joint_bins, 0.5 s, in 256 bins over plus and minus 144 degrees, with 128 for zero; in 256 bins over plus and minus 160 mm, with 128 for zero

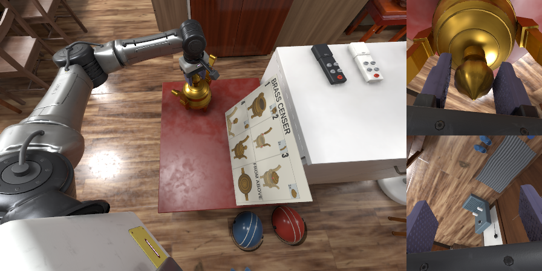R joints 23 122 -13 125 121 -83 23, 305 -456 468, 0 0 -100, 0 -100 0, 94. L joints 55 58 -58 96 73 -93 -70, 521 387 198, 0 0 -100, -97 23 -1, 49. Torso joints 418. Base. Head 44 68. Camera 202 40 742, 27 26 -93, 69 -72 0

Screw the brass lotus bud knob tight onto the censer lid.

128 128 128 128 128 128 128 255 125 127 133 128 126 125 182 134 128 128 128 128 128 128
